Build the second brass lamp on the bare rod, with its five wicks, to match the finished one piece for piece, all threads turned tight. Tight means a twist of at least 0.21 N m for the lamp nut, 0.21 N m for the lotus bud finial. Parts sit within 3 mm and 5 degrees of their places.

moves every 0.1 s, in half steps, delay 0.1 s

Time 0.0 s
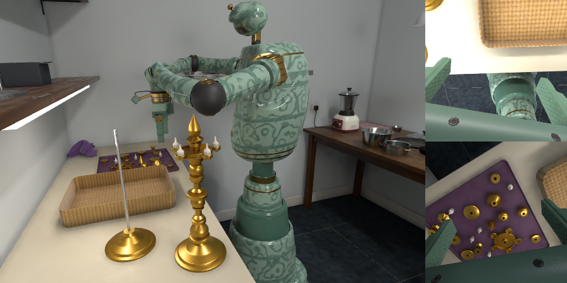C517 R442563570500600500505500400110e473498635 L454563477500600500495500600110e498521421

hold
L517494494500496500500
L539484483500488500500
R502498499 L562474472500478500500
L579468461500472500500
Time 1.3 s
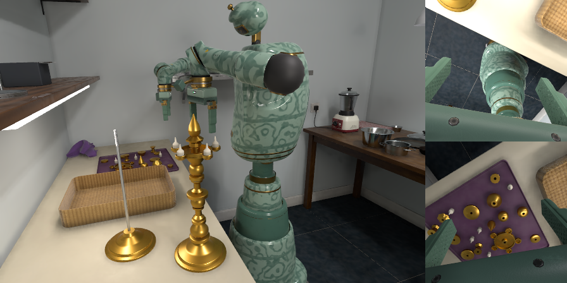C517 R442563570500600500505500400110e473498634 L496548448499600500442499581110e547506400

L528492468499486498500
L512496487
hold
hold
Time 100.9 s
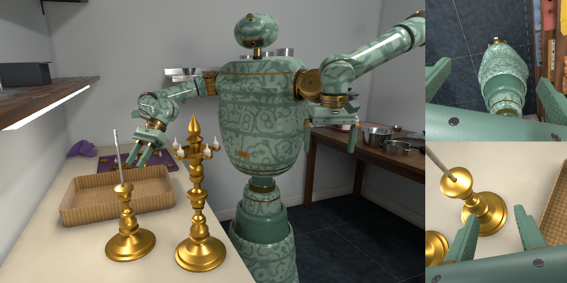C517 R431577452453570446424500565045e426539545 L582562426500600501401500511110e646481446

R446512606500526500500
R445514604502526499500
R448514605502526499500
R449516607502526499500
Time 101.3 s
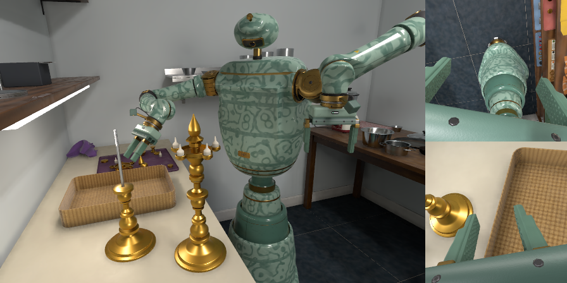C517 R420580474445570456438500578045e424538564 L582562426500600501401500511110e646481446

R451514606502526499500
R453514608500524500500
R456512609500524500500
R459512612502524499500
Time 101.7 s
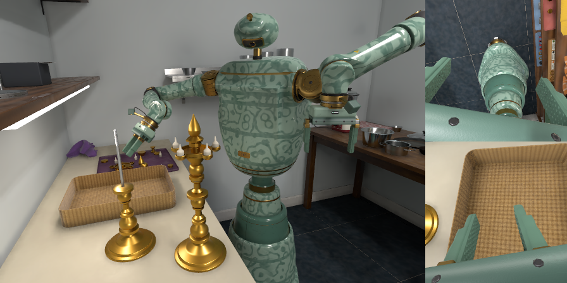C517 R410582497438570466452501588045e426536583 L582562426500600501401500511110e646481446

R462512613502524499500
R463512612500524500500
R468510613500524500500
R470510614502524499500
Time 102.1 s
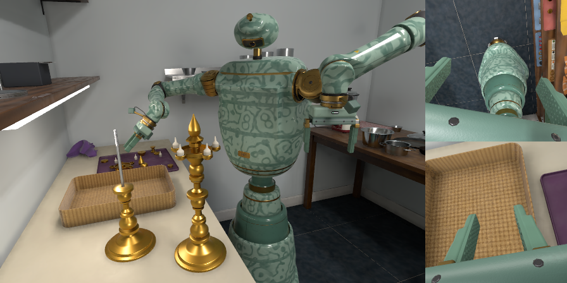C517 R403585521433571477468501595045e432529602 L582562426500600501401500511110e646481446

R472510613502524499500
R477510614501522502500
R481510614501522502500
R484512615502524499500
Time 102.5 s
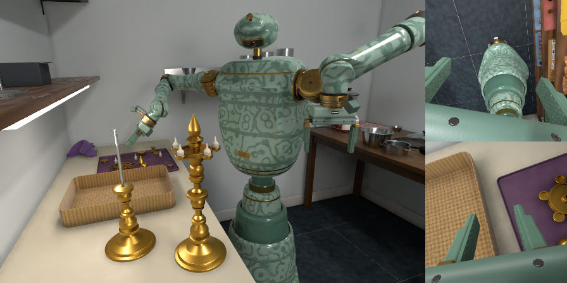C517 R399587542430570487482500598045e442520616 L582562426500600501401500511110e646481446

R484514615502524499500e551464549
R488516616500524500500
R493516616500524500500
R497516617500526500500
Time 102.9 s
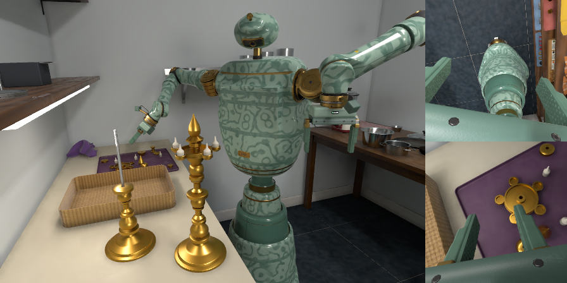C517 R396590567429571499499500600045e453512625 L582562426500600501401500511110e646481446

R498518614500526500500
R501520615502526499500e541476523
R505520616502526499500e540482521
R507520615500526500500e537484518
